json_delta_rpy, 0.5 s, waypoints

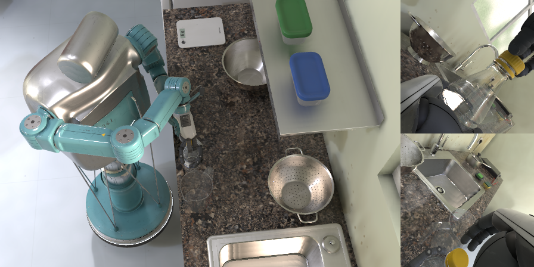R 363 117 1132, 0 0 -100, 78 -63 0, 48, tips 15 15 124, 24 79 125, 6 78 125. L 374 82 1023, 37 -93 1, -93 -37 4, 24, tips 17 -32 122, 22 -79 125, 5 -63 123. Camera 946 -515 2658, -32 38 -86, 77 63 -1

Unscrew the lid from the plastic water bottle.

{"right": {"position": {"x": 1.1, "y": 0.0, "z": 0.1}, "rotation": {"roll": 0.0, "pitch": 0.0, "yaw": 0.1}, "grip": 0.33, "thumb": {"thumb_x": 0.5, "thumb_y": 7.2, "thumb_z": 0.0}, "index": {"index_x": 0.0, "index_y": -9.7, "index_z": 0.0}, "middle": {"middle_x": 0.0, "middle_y": -9.8, "middle_z": 0.0}}, "left": {"position": {"x": 1.0, "y": 1.3, "z": -6.0}, "rotation": {"roll": -0.3, "pitch": 0.0, "yaw": 0.3}, "grip": 0.09, "thumb": {"thumb_x": -3.7, "thumb_y": -14.7, "thumb_z": -4.3}, "index": {"index_x": -1.0, "index_y": 6.6, "index_z": -0.1}, "middle": {"middle_x": -0.2, "middle_y": 3.2, "middle_z": -1.1}}}
